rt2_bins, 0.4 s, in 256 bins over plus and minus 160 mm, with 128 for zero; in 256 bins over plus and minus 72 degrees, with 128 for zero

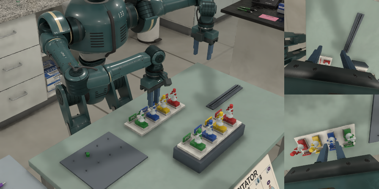R 409 22 97, 1 0 -100, 20 -98 0, 24. L 340 344 187, 0 -1 -100, 98 19 0, 60. Base. Camera 1382 -754 946, -67 50 -55, 59 81 1

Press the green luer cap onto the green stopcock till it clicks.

0 131 103 140 128 128 128 199 128 128 128 128 128 128 115 128 128 128
